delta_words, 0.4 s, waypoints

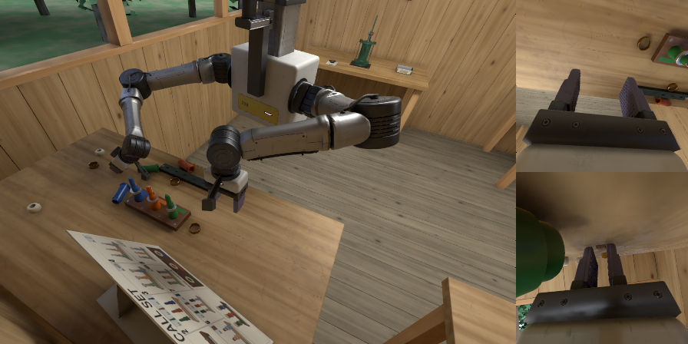R -521 670 733, -68 72 16, -22 0 -97, 17. L -52 492 428, 0 100 0, -90 0 44, 60. Base. Camera 692, 4 67 74, 100 -6 0

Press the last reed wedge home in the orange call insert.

R up 1 tipaway 0 close 17 L right 0 B500500500
